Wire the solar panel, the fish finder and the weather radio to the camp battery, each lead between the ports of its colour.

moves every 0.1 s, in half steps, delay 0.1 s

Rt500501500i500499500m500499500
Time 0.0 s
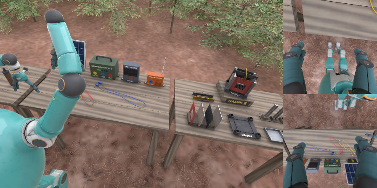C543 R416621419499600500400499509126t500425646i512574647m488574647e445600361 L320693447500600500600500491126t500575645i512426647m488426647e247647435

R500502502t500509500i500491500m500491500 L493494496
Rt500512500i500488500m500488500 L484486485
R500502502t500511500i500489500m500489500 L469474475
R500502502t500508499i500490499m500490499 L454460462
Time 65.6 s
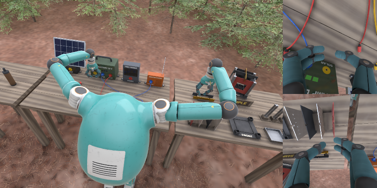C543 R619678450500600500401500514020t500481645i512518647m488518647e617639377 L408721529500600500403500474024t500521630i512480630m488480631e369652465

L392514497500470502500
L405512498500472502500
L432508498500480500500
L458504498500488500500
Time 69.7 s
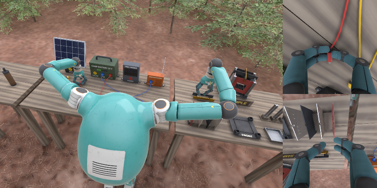C543 R619678450500600500401500514020t500481645i512518647m488518647e617639377 L380738525500600500413500451004t500511628i512492629m488489630e361657457

L547428497500510500500e504468501
L575436496500514500500m500521487
L598456497500518500500
L610478496498520500500
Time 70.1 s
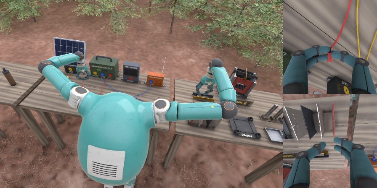C543 R619678450500600500401500514020t500481645i512518647m488518647e617639377 L393724524500600500409500458004t500511628i512492629m488489631e362651456

L614490495498520500500
L616494494498520499500
L616496494500520498500
L614496495500520500500e555498546
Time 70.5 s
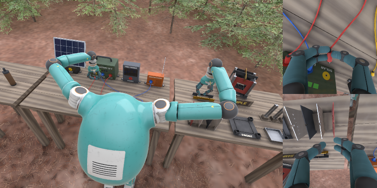C543 R619678450500600500401500514020t500481645i512518647m488518647e617639377 L418722523500600499404500473003t500511628i512492629m488489631e369652465

L616496494500522500500
L616496494500522498500
L614496495500520498500
L614496495500520500500
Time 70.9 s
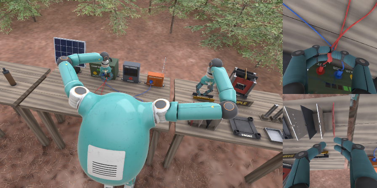C543 R619678450500600500401500514020t500481645i512518647m488518647e617639377 L440721522500600499401500487003t500511628i512492629m488489631e382653475

L614496495500520500500
L616498494500522498500
L614498495500522498500
L608502496500520500500
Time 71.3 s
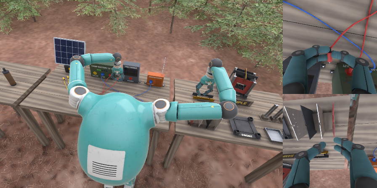C543 R619678450500600500401500514020t500481645i512518647m488518647e617639377 L468720521500600499400500505003t500511628i512492629m488489631e400655484

L599508503500518500500
L578524514500512500500
L551540525500508500500
L525540525
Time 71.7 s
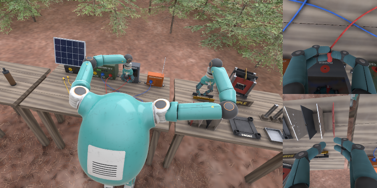C543 R619678450500600500401500514020t500481645i512518647m488518647e617639377 L488724522499600498401500516003t500511628i512492629m488489631e420658488

L507530519
L501516512
L500508508
L501504504
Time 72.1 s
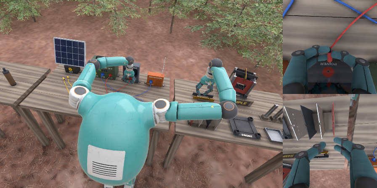C543 R619678450500600500401500514020t500481645i512518647m488518647e617639377 L490729526500600498401500517003t500511628i512492629m488489631e426662488

L500504502
hold
hold
hold
L504500516
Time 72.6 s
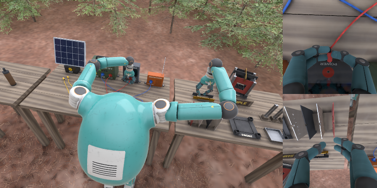C543 R619678450500600500401500514020t500481645i512518647m488518647e617639377 L490730527500600498401500517003t500511628i512492629m488489631e427663488

L507498529
L510498533500498498500
L507498529502498500500
L503500522504500499500
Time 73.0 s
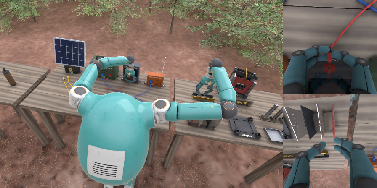C543 R619678450500600500401500514020t500481645i512518647m488518647e617639377 L491730531500600498401500516003t500511628i512492629m488489631e431663488

L501500514506500499500
L501498514510500500500
L501496514512500499500
L502494516512500497500
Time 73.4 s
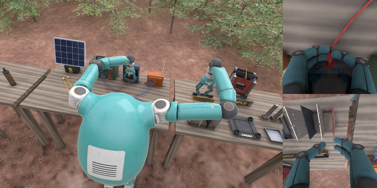C543 R619678449500600500401500514020t500481645i512518647m488518647e617639377 L492730534501600501401500516003t500511628i512492629m488489631e432663488

L503492520510500498500
L501490522t500478483i500519488m500521486
L502488526504498499500
hold
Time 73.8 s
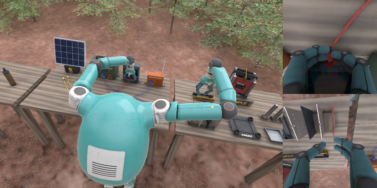C543 R619678449500600500401500514020t500481645i512518647m488518647e617639377 L492730535501600508401500517003t500511629i512492629m488489631e431663488

Lt500477481i500519488m500522485
hold
hold
L501496512
L500498508
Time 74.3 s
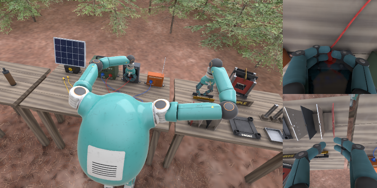C543 R619678449500600500401500514020t500481645i512518647m488518647e617639377 L492729537501600508401500516003t500511629i512492630m488490631e432663488

L499500502
L500502498t500477481
Lt500483488i500512492m500515490
Lt500498497i500499498m500501496
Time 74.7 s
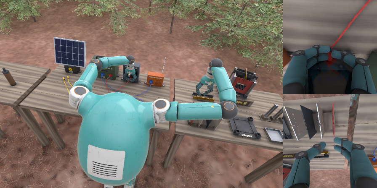C543 R619678450500600500401500514020t500481645i512518647m488518647e617639377 L492729536502600509401500516003t500511629i512493630m488490631e430662488

Lt500508500i500489501m500492499
Lt500510500i500487501m500490499
Lt500510501i500488502m500490500
Lt500505501i500494501m500495501
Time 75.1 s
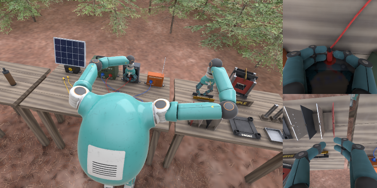C543 R619678450500600500401500514020t500481645i512518647m488518647e617639377 L492729536502600509401500516019t500519629i512483630m488482630e430663488

Lt500501500i500499500m500499500
hold
Lt500499500m500501500
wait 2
L499482494
L497464486498500500500
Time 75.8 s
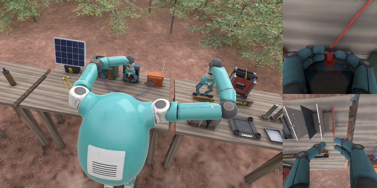C543 R619678450500600500401500514020t500481645i512518647m488518647e617639377 L492729536502600509401500516024t500521629i512480631m488480630e430663488

L493452463494500501500
L484450436488500503500e465462498
L463452423488500503500
L438460423490500500500
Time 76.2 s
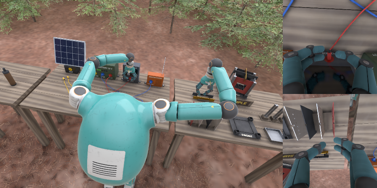C543 R619678450500600500401500514020t500481645i512518647m488518647e617639377 L490720528501600505401500516024t500521630i512480631m488480630e425656488

L422466433492500500500
L421472445
L437480460
L456488474
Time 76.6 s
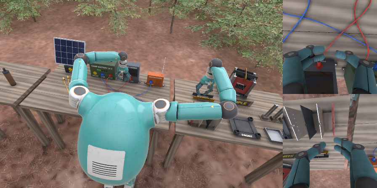C543 R619678450500600500401500514020t500481645i512518647m488518647e617639377 L475712514501600501401500516024t500521630i512480631m488480630e406650485

L480494486
hold
L500500500
hold
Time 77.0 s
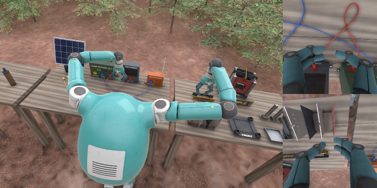C543 R619678450500600500401500514020t500481645i512518647m488518647e617639377 L470710510500600500401500516024t500521630i512480631m488480630e399649483

hold
B500503500
B500509500
B500516500
B500521501
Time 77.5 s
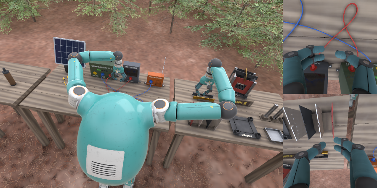C543 R617678450500600500401500514020t500481645i512518647m488518647e616639377 L468710510500600500401500516024t500521630i512480631m488480630e398649483

B500526501
B499530501
B499533501
B500534501
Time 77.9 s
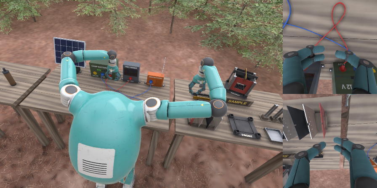C543 R607678452500600500401500514020t500481645i512518647m488518647e605639379 L457710512500600500401500516024t500521630i512480631m488480630e387649484

B500535501
B500534501
B500532501
B500529500
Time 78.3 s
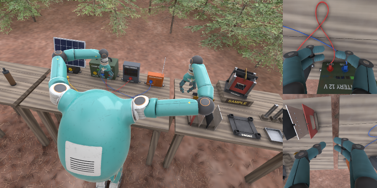C543 R589678455500600500401500514020t500481645i512518647m488518647e590639381 L439710514500600500401500515024t500521630i512480631m488480630e371649486

B500524500
B500519501
B500514501
B500508500
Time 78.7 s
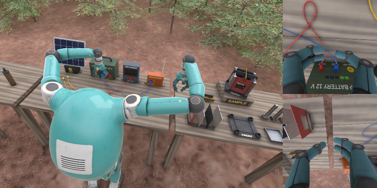C543 R579678456500600500401500513020t500481645i512518647m488518647e579639383 L429710515500600500401500515024t500521630i512480631m488480630e360649487

hold
hold
hold
hold
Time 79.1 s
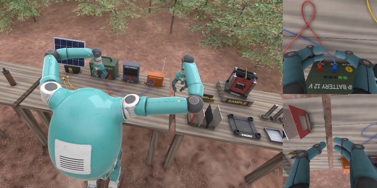C543 R579678456500600500401500513020t500481645i512518647m488518647e577639383 L429710515500600500401500515024t500521630i512480631m488480630e358649488

hold
hold
hold
L485502506500496500500
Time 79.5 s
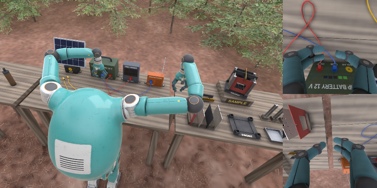C543 R578678456500600500401500513020t500481645i512518647m488518647e577639383 L428710515500600500401500515024t500521630i512480631m488480630e358649488

L464506513500490500500
L439510519500482500500
L420514526500478500500
L407514531500474500500
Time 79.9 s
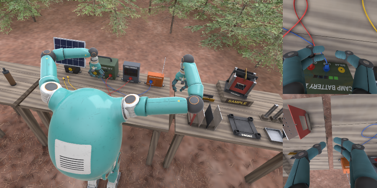C543 R578678456500600500401500513020t500481645i512518647m488518647e577639383 L419712519500600500400500506024t500521630i512480631m488480630e353650486

L399516535500472500500
L395516536500470500500
L395516536500470502500
L397516535500472502500
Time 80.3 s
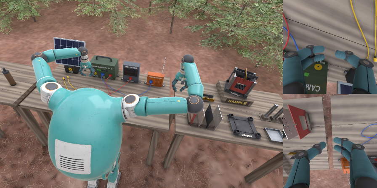C543 R578678456500600500401500513020t500481645i512518647m488518647e577639383 L397715526501600500401501484024t500521630i512480631m488480630e340651479

L397516535500472500500e464496472
L395518534500470500500e469498475
L397516535500470502500
L397516535500470502500
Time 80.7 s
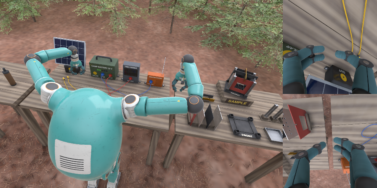C543 R578678456500600500401500513020t500481645i512518647m488518647e577639383 L374719534500600499407500463024t500521630i512480631m488480630e332651473

L397514535502472500500
L405514531502474500500
L414514529500476502500
L441510521500482502500
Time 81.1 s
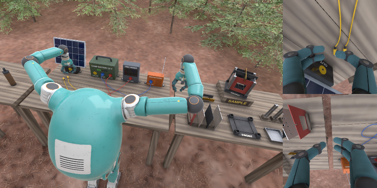C543 R578678456500600500401500513020t500481645i512518647m488518647e577639383 L355722540501600500416500446024t500521630i512480631m488480630e329654470

L466506512500490502500
L483502506500496500500
L491502504500498500500
hold
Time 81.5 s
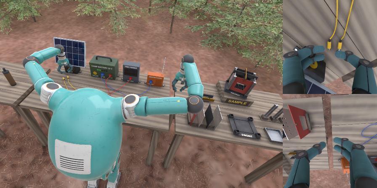C543 R578678456500600500401500513020t500481645i512518647m488518647e577639383 L345724544500600500421500439024t500521630i512480631m488480630e329655471

L498500500
hold
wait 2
L502520500497500505500
L505542497492500510500
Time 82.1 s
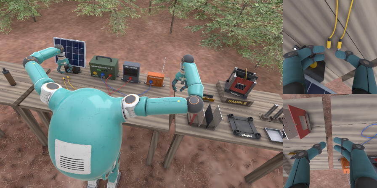C543 R578678456500600500401500513020t500481645i512518647m488518647e577639383 L344724544500600500421499438024t500521630i512480631m488480630e329656471

L507560496489500513500
L506566499491500515500
L506554499494500510500
L501536498
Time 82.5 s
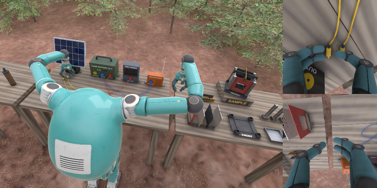C543 R578678456500600500401500513020t500481645i512518647m488518647e577639383 L346735543491599493422489439024t500521630i512480631m488480630e334661476

L500516498
hold
L500504500t500497500i500504500m500504500
Lt500496500i500505500m500505500
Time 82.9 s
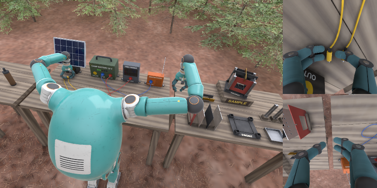C543 R578678456500600500401500513020t500481645i512518647m488518647e577639383 L346740543489599492422487439024t500521629i512480631m488480630e335663477

Li500505500m500505500
Lt500497500i500505500m500505500
Lt500497500i500505500m500505500
Lt500497501i500505500m500505500
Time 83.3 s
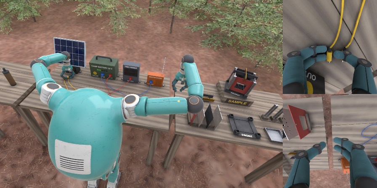C543 R578678456500600500401500513020t500481645i512518647m488518647e577639383 L346740543489599492422487439015t500517629i512485631m488485630e335663477

Lt500497501i500505500m500505500
Lt500496500i500505500m500505500
Lt500501500i500505500m500500499
Li500505500m500499500
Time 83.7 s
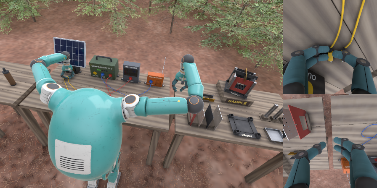C543 R578678456500600500401500513020t500481645i512518647m488518647e577639383 L346740543489599492422487439006t500514630i512491631m488490631e335663477

Lt500496498i500502498m500503498
Lm500504499
hold
hold
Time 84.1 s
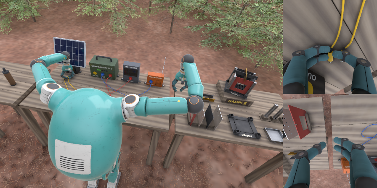C543 R578678456500600500401500513020t500481645i512518647m488518647e577639383 L346740543489599492422487439006t500514629i512492630m488490631e335663477

hold
L500484500
L504464499501502498500
L523438494506510490500
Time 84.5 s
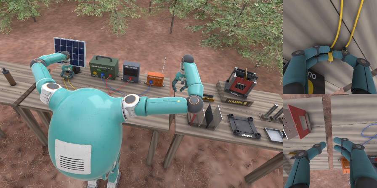C543 R578678456500600500401500513020t500481645i512518647m488518647e577639383 L346738543490599492422487439006t500514629i512492630m488490631e335663477

L547424489511520485500t500496498i500503499m500505498
L574434482509530485500e483458481
L596454479503538489500t500495497i500504498e501472498
L608474480501542494500t500494497i500505498m500506497
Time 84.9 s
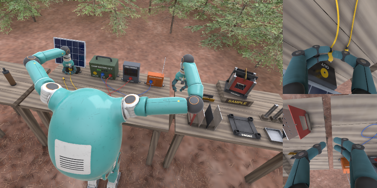C543 R578678456500600500401500513020t500481645i512518647m488518647e577639383 L358724540498600499412498453005t500514629i512492630m488490631e331655472

L612486479499546496500
L614490476498546499500t500493496i500505497
L614490476498544500500t500492496i500506497m500507496
L611494481500544500500
